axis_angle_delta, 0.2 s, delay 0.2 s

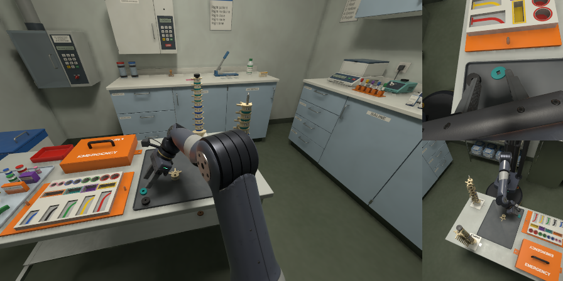R 526 280 68, -17 62 -76, 97 25 -1, 44. Base. Head -12 32. Camera 29 135 540, 83 -18 -53, -21 -98 0

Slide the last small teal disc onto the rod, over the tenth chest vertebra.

position: 0.3 2.6 -1.6; rotation: 0.05 0.00 1.00 6.3
